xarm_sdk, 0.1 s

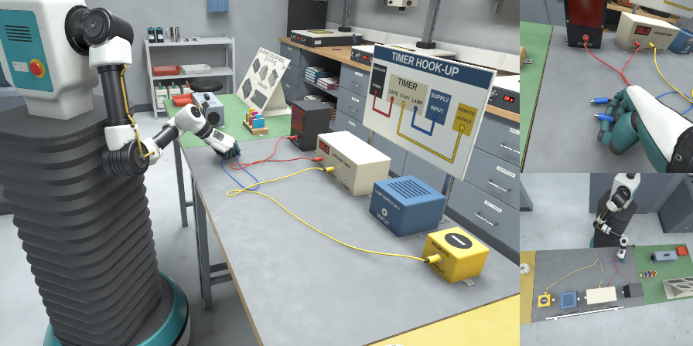R 317 -377 -2, 39 4 -92, 9 -100 0, 1, tips 18 34 106, 19 57 107, 7 43 64, -10 41 58, -22 41 52. Base. Camera -805 -887 567, 84 29 -46, 33 -94 1
arm.set_servo_cartesian([316.7, -377.0, -1.6, -179.7, -23.1, 4.9])
arm.set_gripper_position(9)
arm.move_thumb(18.2, 33.9, 106.3)
arm.move_index(18.7, 56.5, 107.2)
arm.move_middle(6.7, 43.4, 64.4)
arm.move_ring(-9.9, 40.8, 57.8)
arm.move_little(-21.7, 41.0, 52.5)
base.move(0.0, 0.0, 0.0)

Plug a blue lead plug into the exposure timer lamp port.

arm.set_servo_cartesian([319.6, -379.8, 20.9, -178.4, -24.1, 0.6])
arm.set_gripper_position(0)
arm.move_thumb(18.6, 44.9, 99.8)
arm.move_index(20.8, 45.5, 101.7)
arm.move_middle(6.6, 43.9, 63.3)
arm.move_ring(-9.9, 41.7, 56.1)
arm.move_little(-21.7, 42.0, 50.5)
base.move(0.1, 0.0, 0.0)
